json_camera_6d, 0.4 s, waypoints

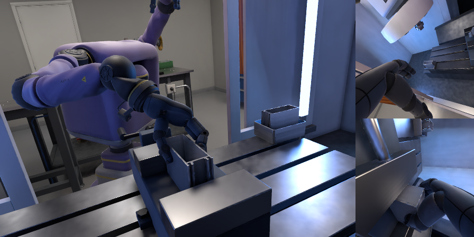R 9 64 401, 21 87 -44, 96 -9 28, 39, tips 17 14 105, 26 69 106, 7 69 106. L -50 -412 820, 11 94 33, -92 -3 39, 83, tips 17 11 104, 26 -92 107, 7 -92 107. Camera 336, -11 -94 -33
{"right": {"position": [0.009, 0.064, 0.401], "rotation": [-0.204, 0.479, 0.854, 0.956, -0.092, 0.279], "gripper": 0.039, "thumb": [0.017, 0.014, 0.105], "index": [0.026, 0.069, 0.106], "middle": [0.007, 0.069, 0.106]}, "left": {"position": [-0.050, -0.412, 0.820], "rotation": [-0.377, 0.346, -0.859, -0.920, -0.031, 0.391], "gripper": 0.083, "thumb": [0.017, 0.011, 0.104], "index": [0.026, -0.092, 0.107], "middle": [0.007, -0.092, 0.107]}}

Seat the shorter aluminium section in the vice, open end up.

{"right": {"position": [0.009, 0.066, 0.402], "rotation": [-0.204, 0.478, 0.854, 0.956, -0.091, 0.280], "gripper": 0.046, "thumb": [0.016, 0.009, 0.106], "index": [0.026, 0.073, 0.107], "middle": [0.007, 0.073, 0.107]}, "left": {"position": [-0.050, -0.413, 0.820], "rotation": [-0.377, 0.345, -0.860, -0.920, -0.030, 0.391], "gripper": 0.083, "thumb": [0.017, 0.011, 0.104], "index": [0.026, -0.092, 0.107], "middle": [0.007, -0.092, 0.107]}}
